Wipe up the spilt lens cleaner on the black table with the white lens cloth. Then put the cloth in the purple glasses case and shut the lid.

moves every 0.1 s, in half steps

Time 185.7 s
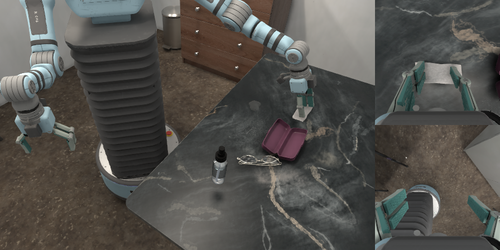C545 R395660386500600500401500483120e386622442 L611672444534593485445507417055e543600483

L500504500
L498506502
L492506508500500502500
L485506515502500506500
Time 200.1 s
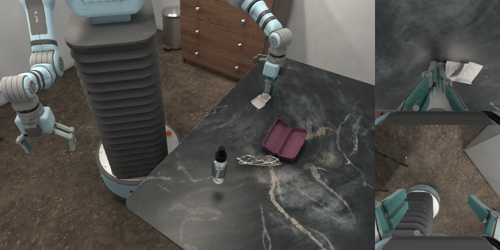C545 R395660386500600500401500483120e386622442 L582673472500600500445499417002e550593517

L511502517
L506502510
L504502506
hold
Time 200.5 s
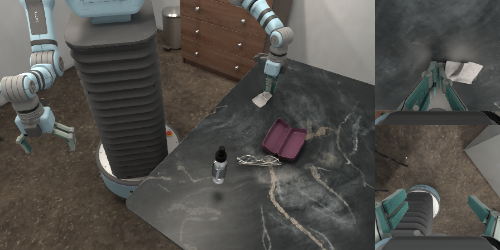C545 R395660386500600500401500483120e386622442 L583673473500600500445499417002e550591518

hold
hold
L498492494
L499480486
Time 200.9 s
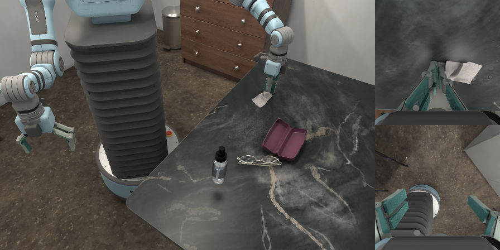C545 R395660386500600500401500483120e386622442 L583672473500600500445500417002e550591518

L497462474500500498500
L496446466498502498500
L494436460
L494432456498500498500
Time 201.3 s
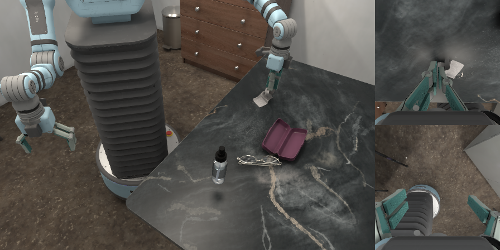C545 R395660386500600500401500483120e386622442 L583661466501600499444500417002e553585516

L496432454
L496434454498500498500
L494436446
L493440438498500498500
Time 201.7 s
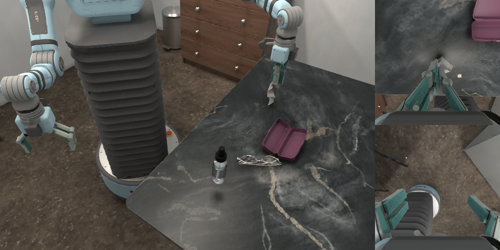C545 R395660386500600500401500483120e386622442 L582647455503600498444501417002e553585511

L493446426496500498500
L492448416496500496500
L490450409
L490450407498500496500
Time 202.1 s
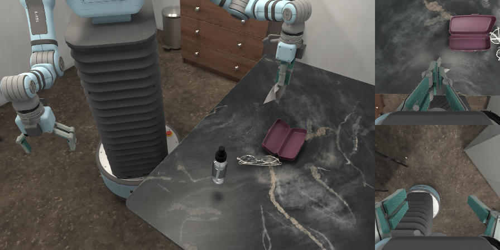C545 R395660386500600500401500483120e386622442 L581636439505600497444500417002e549595493

L490456413496502494500
L490462417
L492468422
L491476428498500496500
